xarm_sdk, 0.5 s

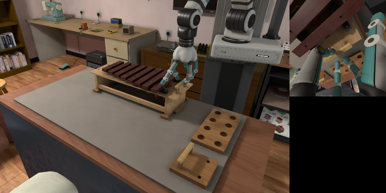R 442 -199 178, 0 0 -100, 24 97 0, 30, tips 0 -23 147, 109 -36 133, 13 19 148, -14 18 148, -112 -36 130. Base. Camera 1286 -54 571, -81 -31 -50, -36 93 0
arm.set_servo_cartesian([442.2, -198.5, 177.7, -179.8, 0.1, 166.0])
arm.set_gripper_position(160)
arm.move_thumb(0.0, -22.7, 146.6)
arm.move_index(109.2, -35.6, 132.6)
arm.move_middle(13.3, 18.8, 148.4)
arm.move_ring(-14.1, 18.1, 147.7)
arm.move_little(-112.0, -36.5, 129.9)
base.move(0.0, 0.0, 0.0)

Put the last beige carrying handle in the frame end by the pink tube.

arm.set_servo_cartesian([446.0, -197.5, 195.7, -179.8, 0.1, 166.0])
arm.set_gripper_position(246)
arm.move_thumb(0.0, -32.3, 146.9)
arm.move_index(112.3, -36.3, 129.3)
arm.move_middle(19.5, 26.4, 146.5)
arm.move_ring(-18.9, 26.5, 146.8)
arm.move_little(-113.0, -36.7, 129.1)
base.move(-0.1, -0.1, 0.0)
